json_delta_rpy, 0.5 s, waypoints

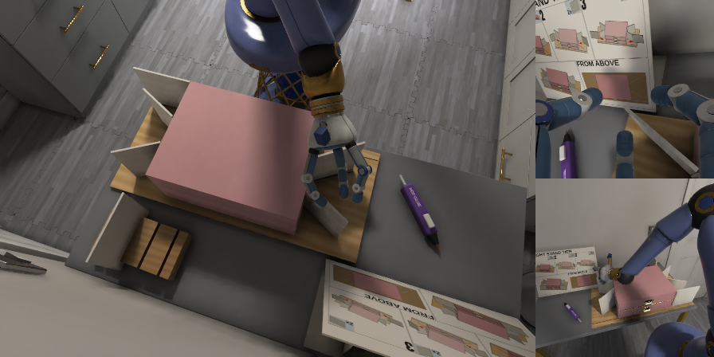R 527 347 209, 73 49 -47, 2 -71 -71, 52, tips 0 -33 147, 32 18 146, -28 17 146. Base. Camera 756 323 807, -32 -18 -93, -40 92 -4

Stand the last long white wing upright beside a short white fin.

{"arm": {"position": {"x": 69.1, "y": -133.5, "z": 20.0}, "rotation": {"roll": 12.6, "pitch": 28.9, "yaw": -35.0}, "grip": 0.36, "thumb": {"thumb_x": 0.0, "thumb_y": -0.8, "thumb_z": 0.3}, "index": {"index_x": -2.8, "index_y": -1.5, "index_z": 0.0}, "middle": {"middle_x": -0.2, "middle_y": 0.1, "middle_z": 0.0}}, "base": {"forward": 0.3, "left": -0.5, "turn_left": 0.0}}
